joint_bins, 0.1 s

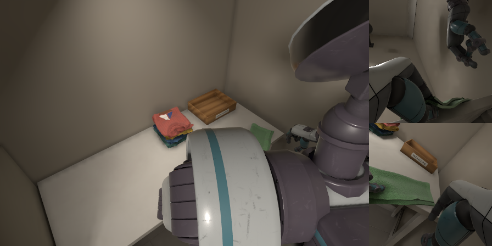R joints 3 42 -4 121 35 -54 -1, 553 -323 850, 20 -4 -98, 90 39 17, 16, tips 21 33 154, 23 84 155, 9 54 93. L joints 41 12 -97 75 -94 -90 121, 541 -158 788, 98 -16 -12, -12 2 -99, 0, tips 22 -41 154, 25 -62 154, 9 -56 78. Torso joints 539. Base. Camera -158 256 1701, 73 -4 -68, -7 -100 -2

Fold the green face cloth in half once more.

128 128 128 128 128 128 128 35 128 128 128 128 128 128 128 128 128 128 128 128 129 128 128 127 0 128 128 128 128 128 128 128 128 128 128 128 128 128
